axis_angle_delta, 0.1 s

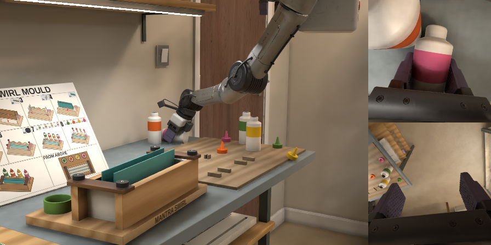R 250 -500 516, 0 0 -100, -49 -87 0, 94. L 565 -77 22, 50 -9 -86, -18 -98 0, 50. Base. Camera -35 1707 388, 29 -94 -16, -96 -30 0

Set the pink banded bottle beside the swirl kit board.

left position: -0.3 -0.1 0.3; rotation: 0.62 0.77 -0.15 0.1; gripper: 4.4
base: 0.0 0.0 0.0
